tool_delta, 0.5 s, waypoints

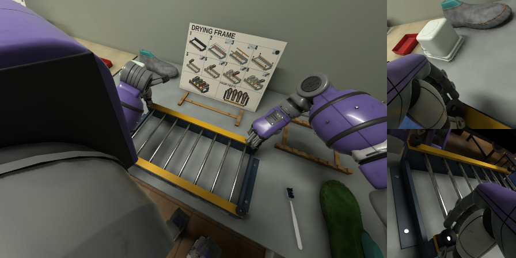R 231 449 233, 0 100 0, -92 0 -39, 28, tips 15 25 125, 24 68 126, 6 68 125, -10 40 65. L -196 449 432, 0 100 0, 49 0 -87, 27, tips 15 -26 125, 23 -68 126, 6 -67 125, -10 -41 65. Base. Head 40 57. Camera 541, 0 84 54, 100 0 0

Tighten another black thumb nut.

R500500500500500500497t501503499i500500500m500500500r500500499 L498499502500500500501t499500500i500500500m500500501r500500500 B500500500 E498500
